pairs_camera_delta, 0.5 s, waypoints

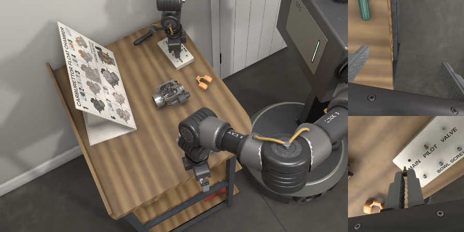R 14 -256 1451, 12 49 86, 2 -87 49, 7. L 83 178 1137, 12 49 86, 26 82 -50, 110. Base. Camera 1989, -12 -49 -86

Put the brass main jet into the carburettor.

R: position x=-28 y=+72 z=-102 rotation rx=+2.4 ry=+9.9 rz=+17.4 grip=-6 | L: position x=+0 y=+1 z=+0
